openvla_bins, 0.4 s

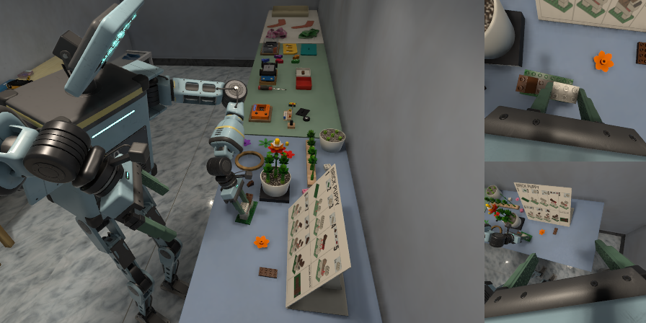R -148 93 575, 58 51 64, 29 60 -75, 110. L 5 178 1202, 43 77 47, -29 61 -73, 47. Base. Camera 1753, -3 -78 -63

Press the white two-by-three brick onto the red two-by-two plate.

128 128 128 128 128 128 255 128 134 133 128 128 128 85 128 128 128
